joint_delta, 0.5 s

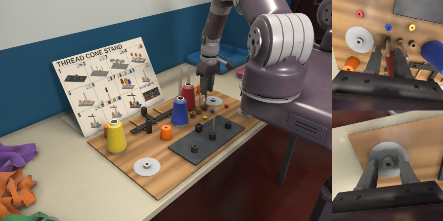R joints 7 40 63 86 1 -8 -8, 304 -219 28, 0 0 -100, -1 100 0, 46. L joints -37 64 14 69 0 34 37, 446 -102 108, -1 0 -100, 0 100 0, 28. Torso joints 849. Base. Camera -178 746 656, 61 -59 -53, -70 -71 0

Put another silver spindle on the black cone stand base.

L500519502488500490500500 B500500500
